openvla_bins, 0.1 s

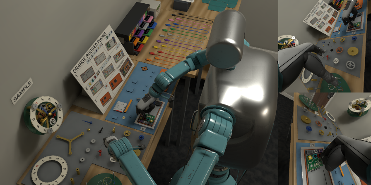R 28 118 1547, 1 68 74, -92 30 -26, 0, tips 21 44 80, 18 46 124, 6 44 75. L -100 260 1264, 1 68 73, 50 63 -59, 96, tips 15 12 123, 21 -106 124, 4 -106 125. Base. Camera 1253, -1 -68 -73

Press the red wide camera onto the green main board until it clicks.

128 129 129 128 128 128 0 128 128 128 128 128 128 128 128 128 128 128 128 128 128 128 255 128 128 128 128 128 128 128 128 128 128 128 128
